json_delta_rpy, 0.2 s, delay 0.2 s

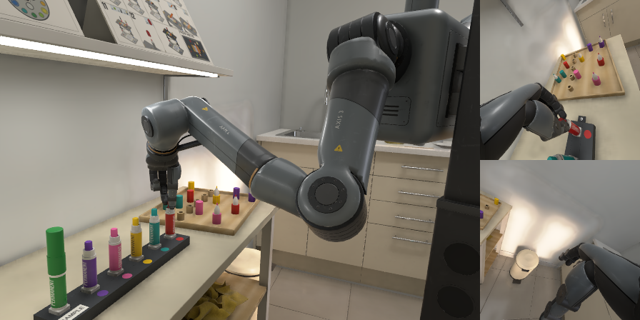R 380 -424 282, 0 -1 -100, 100 -1 0, 96, tips 17 -13 122, 29 106 123, 6 107 125, -18 107 121. L 420 381 112, -3 -4 -100, -90 44 1, 3, tips 19 -35 124, 24 -55 122, 6 -52 119, -13 -40 67. Base. Camera -230 813 358, 69 -70 -18, -71 -71 4

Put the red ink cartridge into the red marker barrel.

{"left": {"grip": 0.00, "thumb": {"thumb_x": -0.6, "thumb_y": 2.4, "thumb_z": 0.5}}}
